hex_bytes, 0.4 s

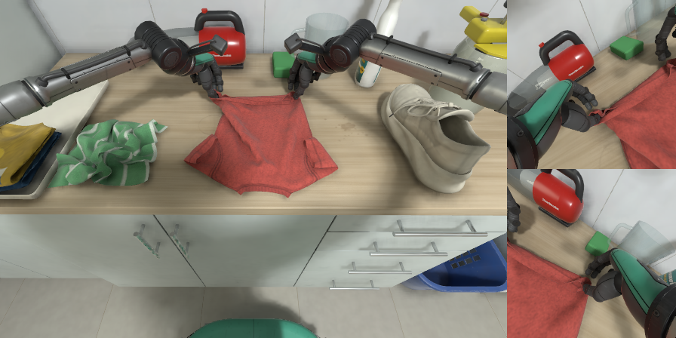R 111 384 553, -20 98 8, -10 -10 99, 18, tips 15 30 125, 24 63 125, 6 63 125, -10 40 66, -22 40 58. L -99 384 545, 22 97 8, -10 10 -99, 16, tips 15 -32 125, 24 -62 125, 6 -62 125, -10 -40 66, -21 -39 59. Base. Head 0 46. Camera 1292, 0 80 60, 100 0 0

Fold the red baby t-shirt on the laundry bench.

7F88347FA64080D782C0A7FF7E38008008148018008178018008008007FF80080E7ED7C37F79C080B879C4480182C7FE8007DB8018007DC801800800800800800800800800800800800
